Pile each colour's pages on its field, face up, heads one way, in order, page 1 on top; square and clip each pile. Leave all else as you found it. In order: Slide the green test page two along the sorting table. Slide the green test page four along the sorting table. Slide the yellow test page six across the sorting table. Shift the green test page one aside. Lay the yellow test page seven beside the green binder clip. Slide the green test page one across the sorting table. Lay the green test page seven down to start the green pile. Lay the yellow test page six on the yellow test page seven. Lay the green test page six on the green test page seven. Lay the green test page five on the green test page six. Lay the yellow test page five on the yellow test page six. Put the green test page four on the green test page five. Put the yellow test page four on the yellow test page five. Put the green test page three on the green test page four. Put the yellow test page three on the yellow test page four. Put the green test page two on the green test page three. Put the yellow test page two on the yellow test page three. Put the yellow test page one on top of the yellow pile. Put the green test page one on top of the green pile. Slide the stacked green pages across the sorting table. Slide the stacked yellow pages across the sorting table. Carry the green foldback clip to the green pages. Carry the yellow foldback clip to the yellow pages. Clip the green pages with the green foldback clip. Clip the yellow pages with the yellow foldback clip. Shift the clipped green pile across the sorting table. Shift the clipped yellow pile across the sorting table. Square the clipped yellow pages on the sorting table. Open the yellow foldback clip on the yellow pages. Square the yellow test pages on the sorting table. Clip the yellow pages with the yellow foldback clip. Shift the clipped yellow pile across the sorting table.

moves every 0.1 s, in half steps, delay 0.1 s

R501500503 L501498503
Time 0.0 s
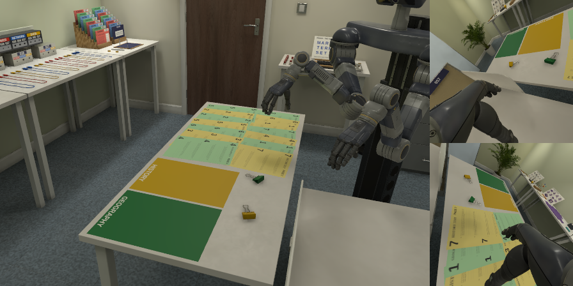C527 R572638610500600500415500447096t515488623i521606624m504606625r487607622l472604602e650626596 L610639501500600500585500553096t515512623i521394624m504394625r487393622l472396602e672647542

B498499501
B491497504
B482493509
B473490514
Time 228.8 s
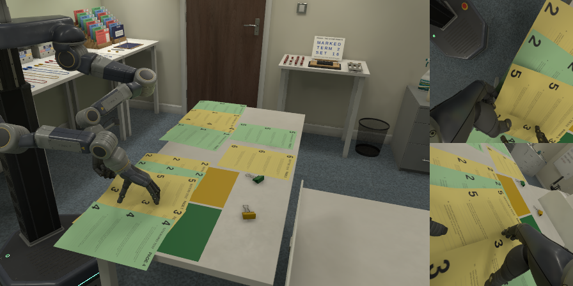C527 R438677490490599489594513531096t515488623i521605624m504606625r488607622l472604602e343622490 L417671520570544444535410473025t515481624i515426625m506456574r490460566l478460559e427607598

L517498565
Rm500501500 L516500564
L514498558
L508498536
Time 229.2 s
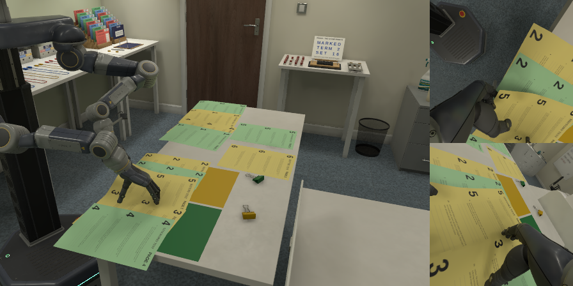C527 R438677490490599489594513531096t515488623i521605624m504606626r488607622l472604602e343622490 L421671534570544443535410473025t515481624i515426625m506456574r490460566l478460559e427603614

hold
R495502498499500502500
hold
Rm500501500
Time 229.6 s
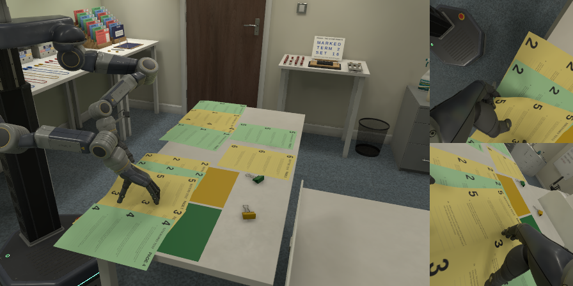C527 R438677490490599489594513532096t515488623i521605624m504606625r488607622l472604602e343623490 L422671537570544444535410473025t515481624i515426625m506456574r490460566l478460559e426601619

L497500501t501495500i500503500
L497502503t501494500i500504500
L495506502t500494500
L495508502t500495500i500503500
R497500497 L495508502t500496500i500504500
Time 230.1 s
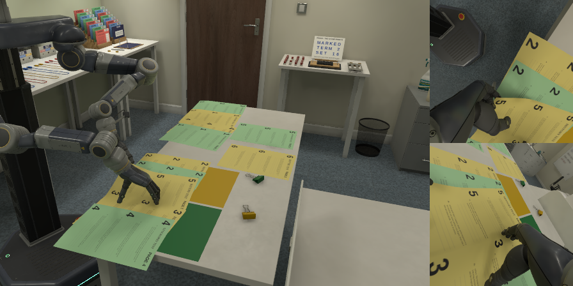C527 R438677490490599489594513531096t515488623i521605624m504607625r488607622l472604602e343623490 L421672537570544444535410473018t515476624i516429625m506456574r490460566l478460559e426602620

R493486486 L495508502501498498500t500496500
R488474468 L495508502t500496500i500504500
R482478442m500499500 L492508503t499496500i499504500
R477494429 L492506503t500496500
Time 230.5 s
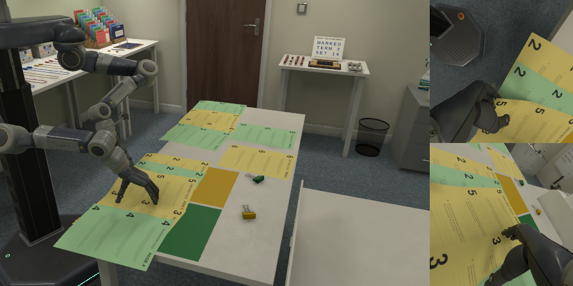C527 R437675487489599489594514531096t515488623i521605624m504607625r488607622l472604602e342622488 L421674538571544444534410473011t515471624i516433625m506456574r490460566l478460559e425604619

R483514449 L495506502t500496500i500504500
R493524477 L495508502t500496500i500504500
R496516494 Lt500496500i501504500
Lt500495500i501504500
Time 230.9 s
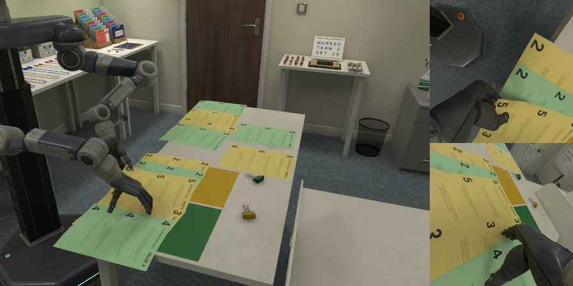C527 R435677476489599489594514531096t515488623i521605625m504606625r488607622l472604602e341621485 L420676538571544444534410473004t515466624i515437625m506456574r490460566l478460559e425605619

Lt500495500i501505500
Lt500495500i500504500
Lt500495500i500504500
Lt500495500i500505500
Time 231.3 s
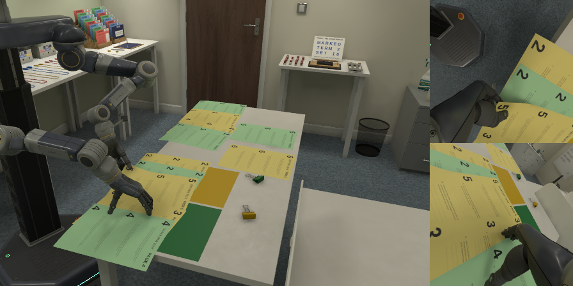C527 R435677476490599489594513531096t515488623i521605625m504606625r488607622l472604602e341621485 L420676538571544444534410473000t515460625i516442625m506456574r490460566l478460559e425605619

Lt499495500
Lt500495500i501506500
Lt500494499i501507499
Li501508498
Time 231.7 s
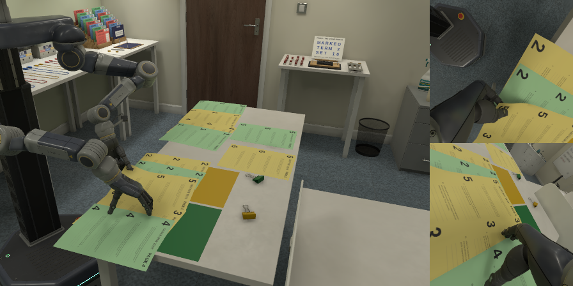C527 R435677475490599489594513532096t515488623i521605625m504606625r488607622l472604602e340621485 L420676538571544444534410473000t515458626i516444626m506456574r490460566l478460559e425605619

L497496501t500492498i501506498
L498480504t501487496i502509497m500500499r500500498l501500499
L500462509t501483495i502512496m500500497r500500497l501500497
L508440512497500497500
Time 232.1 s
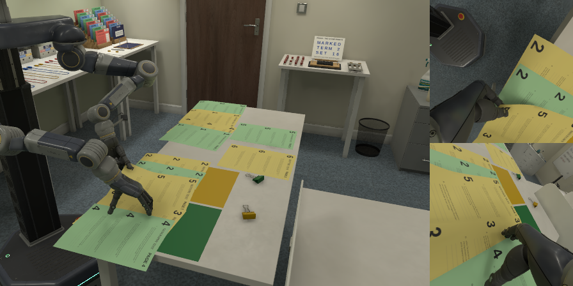C527 R435677475490599489594513532096t515488623i521605625m504606625r488607622l472604602e340622485 L420674539571544444534410473000t515460626i517447626m506456574r490460566l478460559e425604620

R496502500 L513422515496500494500m500500497r500500497
Rm500501501 L516414518494502493500t501484495m500500497r500500497l500500498
L518412519492502492500m500500497r500500497l500500498
L520410515493500490500m500500497r500500497l500499498e488446543
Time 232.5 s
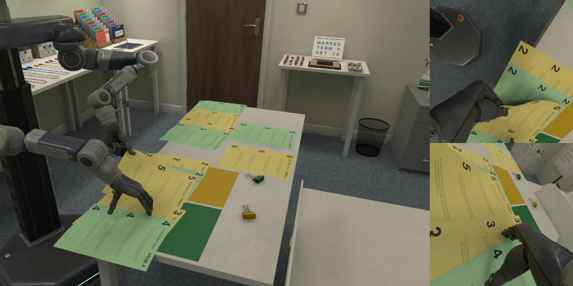C527 R435677475490599489594513532096t515488623i521605625m504606625r488607622l472604602e341621485 L423658542572540443531408475000t515459626i516447626m506456570r490460562l479460556e425593626

L524410511493502490500m500500497r500500497l501499498
L528408506493504490500m500500497l500499498
L531406503491504490500m501500497r500499498l500499498
Rm499500500 L532406501491506490500m501500497l500499498
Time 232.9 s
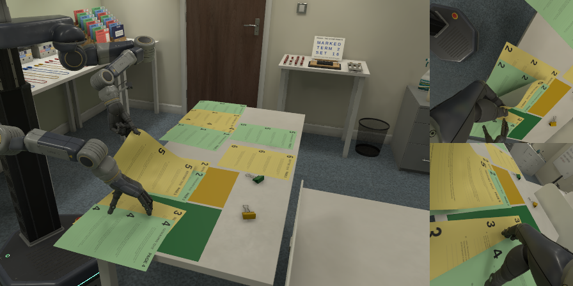C527 R435677475490599489594513531096t515488623i521605625m504607626r488607622l472604602e340621485 L428638545573532439525405479000t515459626i516447626m506456566r490460559l479459553e421579636

R494498499 L533408499491506490500m500499498r500499498
R491468491 L536406498491506490500m500499498r499499499
R487436485e492488474 L536406498491506490500l500500499e469486535
R470430480500508500500 L536412494491506490500r499498499e484512521
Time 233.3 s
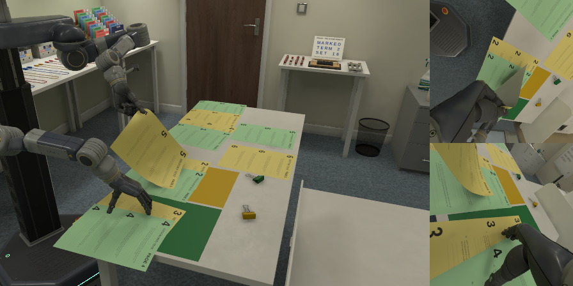C527 R434675475489599489594514532096t515488623i521605625m503607626r488607622l472604602e340621484 L436617545572523435517403485000t515459626i516447626m506455563r490459557l479458551e413567645

R450446476502514501500m501500500 L538424484491506491500
R432462470502518501500 L541442466492504492500
R421470467504522502500 L545460448496504494500
R415474465504524500500 L548480431497504497500e552524436
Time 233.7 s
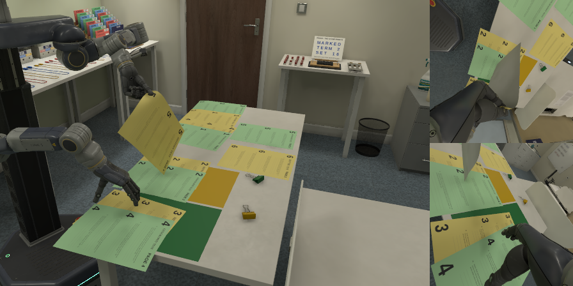C527 R424662469489599490596513523096t515488623i521605625m504607626r488607622l472604602e331625477 L445600541570515430510401490000t515459626i516447626m507455562r490457556l478458551e412567646

R415476465504526500500 L550494422497504497500e556534422
R414476466504526502500 L552500418
R413474468504524502500 L552498416499502497500
R414474466504524502500 L551498415497504497500
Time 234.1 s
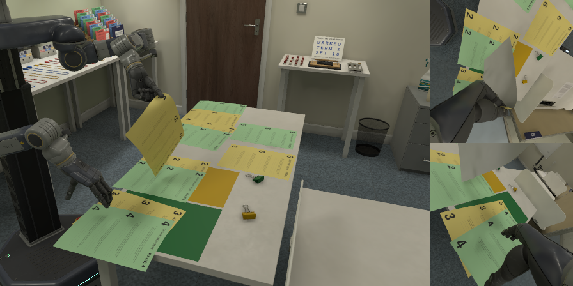C527 R406657462488599496599513504096t515488623i521605625m504607626r488607622l472604602e317634474 L457597524569512428508401491000t515459626i516447626m507455562r490457556l478458551e423571631

R414474466504524502500 L551500415
R414474466504524502500 L551500415498502499500e522502416
R420476469504522502500 L549500414496504498500
R450486480504514502500 L542498414
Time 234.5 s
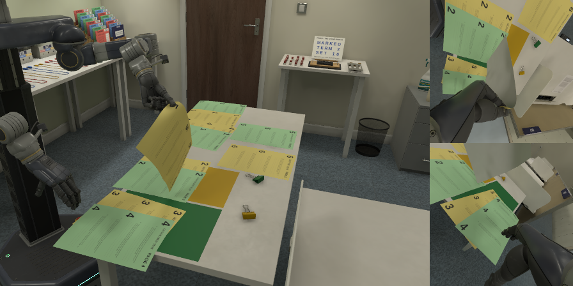C527 R387651455487599501598513486096t515488623i521605625m504607626r488607622l472604602e307639475 L469597504567511427507401492000t515459626i516447626m507455562r490457556l478458551e430572612

L533500412499502497500
R499500502499500502500 L520500406
R499498502 L510500404
L502498400e482498393
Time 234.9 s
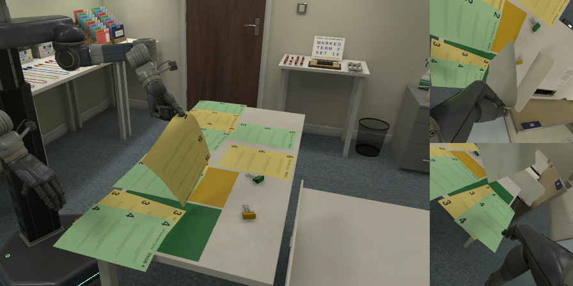C527 R381649452487599503597514480096t515488623i521605625m504607626r488607622l472604602e304640475 L477597484566509425506400493000t515459626i516447626m507455562r490457556l478458551e431574592

L497496407e475496399
L496496444
R499500502
L500498504
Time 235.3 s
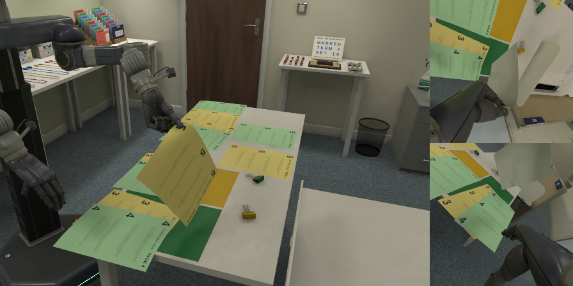C527 R381649452486599502597514480096t515488623i521605625m504607626r488607622l472604602e304640475 L478597465566509425506400493000t515459626i516447626m507455562r490457556l478458551e427574573

hold
hold
hold
hold
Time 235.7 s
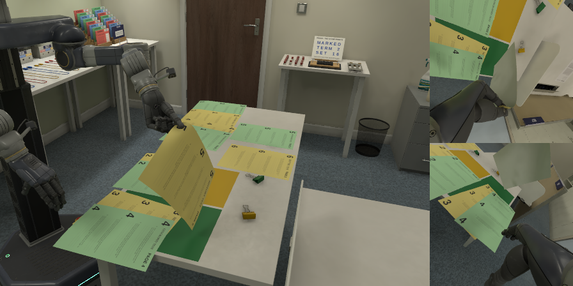C527 R381649452486599502597514480096t515488623i521605625m504607626r488607622l472604602e304640475 L478597465566509425506400493000t515459626i516447626m507455562r490457556l478458551e427574573

R500498500
hold
R499500502
hold
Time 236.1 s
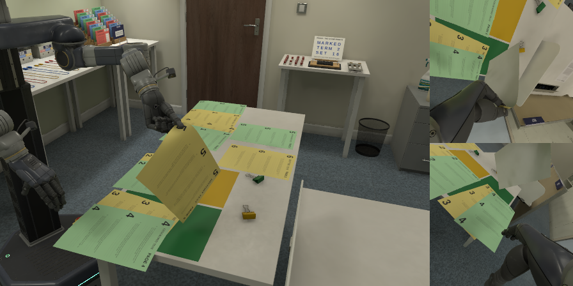C527 R381649452486599502597514480096t515488623i521605625m504607626r488607622l472604602e304640475 L478597465566509425506400493000t515459626i516446626m507455562r490457556l478458551e427574573

hold
B500501500
B501506500
B502514500
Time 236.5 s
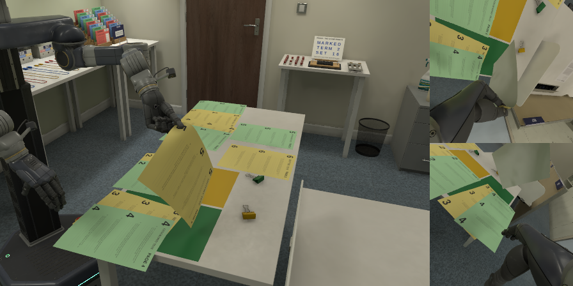C527 R381650452486599502597514480096t515488623i521605625m504607626r488607622l472604602e304640475 L478597465566509425506400493000t515459626i516446626m507455562r490457556l478458551e427574573

B504523501
B505532501
B506540502
B507546502
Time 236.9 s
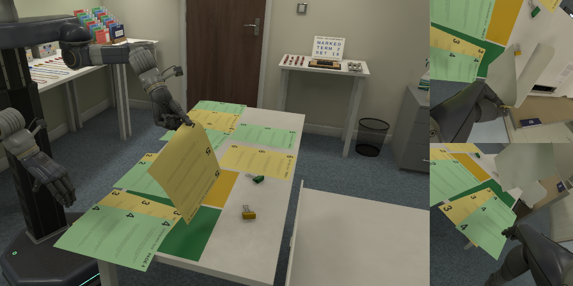C527 R389650458487599503597514480096t515488623i521605625m504607626r488607622l472604602e312640481 L485597471566509425505400493000t515459626i516446626m507455562r490457556l478458551e435574580

B508552502
B509557502
B510561502
B510564502
